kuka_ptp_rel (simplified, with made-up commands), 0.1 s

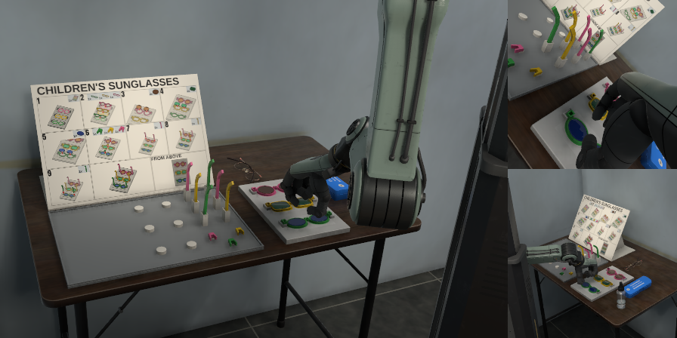R joints 78 -18 107 33 -64 -59, 259 -287 52, 3 -4 -100, 89 -45 5, 15, tips 22 32 129, 24 79 130, 8 53 90, -13 49 80. Torso joints 725. Base. Camera 8 897 722, 27 -86 -43, -94 -33 6

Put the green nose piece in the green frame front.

PTP_REL {A1 -2.22, A2 0.31, A3 -0.28, A4 1.69, A5 -3.95, A6 -5.10}
GRIP(12.5)
SET_thumb({thumb_x 0.2, thumb_y 1.8, thumb_z 0.0})
